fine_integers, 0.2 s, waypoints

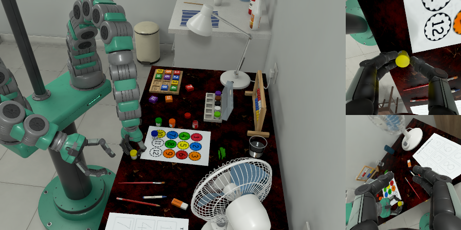R 604 -243 1025, 73 40 -56, -2 -80 -60, 40, tips 0 -29 145, 12 28 147, -12 28 147. L 505 -2 788, 0 0 -100, 99 14 0, 23, tips 0 21 145, 12 -19 146, -12 -20 146. Camera 1146 -693 1826, -40 63 -67, 84 54 0
60402,-24297,102537,-23280,3618,-9938,4031,0,-2919,14518,1151,2823,14675,-1151,2820,14675,50493,-157,78821,-20521,-23728,15,2347,0,2087,14498,1151,-1915,14586,-1152,-2026,14613

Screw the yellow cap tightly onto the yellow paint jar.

60146,-26312,102136,-25987,253,-11138,4029,0,-2911,14516,1152,2823,14699,-1151,2904,14652,50472,-147,78767,-20504,-23733,15,2518,0,2178,14441,1152,-1938,14556,-1152,-2222,14608
